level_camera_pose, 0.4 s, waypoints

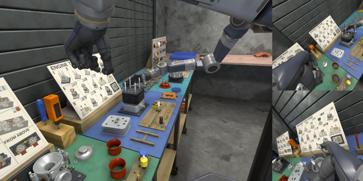R -26 307 855, -41 39 -82, -91 -7 42, 96, tips 17 -22 117, 21 114 121, 4 116 120, -12 117 116, -28 113 96. L -89 101 364, 12 98 13, 72 0 -70, 8, tips 17 -31 106, 18 -63 107, 7 -44 74, -10 -40 66, -22 -39 59. Base. Camera 457, -1 37 93, 100 4 0
R493577464459539418409493542096t500500500i500500500m500500500r500500500l500500500 L478525341512598513572500430008t500500500i500500500m500500500r500500500l500500500 B500500500

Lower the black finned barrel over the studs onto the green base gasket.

R493558464t499500500i500504497m500501500r500501500l500500501 L478525341512598513572500430007i500501500m500500499l500500499
